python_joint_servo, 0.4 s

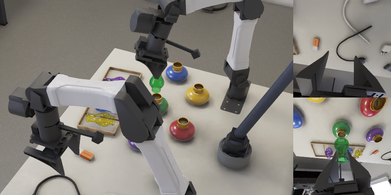R joints 37 1 96 67 94 11, 301 -119 149, 26 12 -96, -43 90 -1, 30. L joints 0 26 76 80 87 -3, 397 296 108, -3 -5 -100, 4 100 -5, 75. Camera -78 1066 1100, 25 -72 -65, -93 -36 4
right.servo_j([0.650, 0.021, 1.681, 1.162, 1.632, 0.193])
right.gripper.move(0.030)
left.servo_j([-0.006, 0.457, 1.318, 1.397, 1.524, -0.046])
left.gripper.move(0.075)

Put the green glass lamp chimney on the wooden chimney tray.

right.servo_j([0.451, 0.163, 1.478, 1.216, 1.590, 0.076])
right.gripper.move(0.029)
